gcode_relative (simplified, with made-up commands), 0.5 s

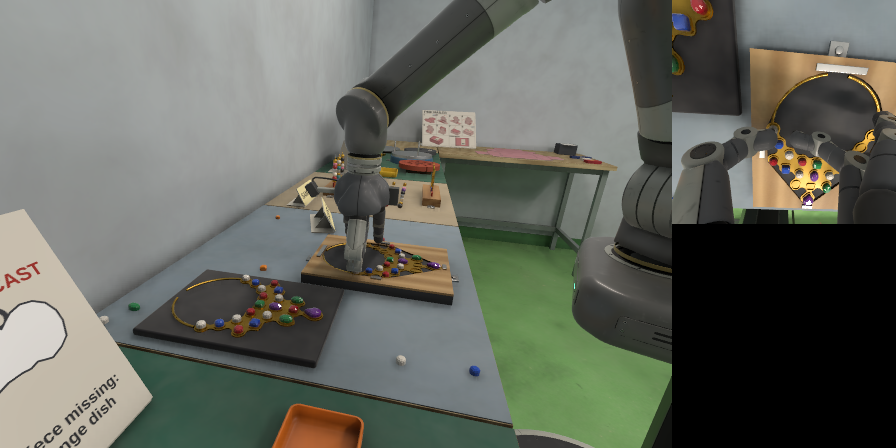R 517 179 837, 0 -2 -100, 37 -93 2, 14, tips 0 -20 158, 30 116 164, 0 17 160, -30 118 163. Base. Camera 217 747 1134, 50 -80 -33, -84 -54 5

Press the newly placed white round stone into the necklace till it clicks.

G91 G1 X0.9 Y-1.8 Z-12.8 A0.6 B0.4 C0.0 S13.6
M100 (index) 0.0 3.0 -2.2
M100 (ring) 0.0 1.4 -1.5
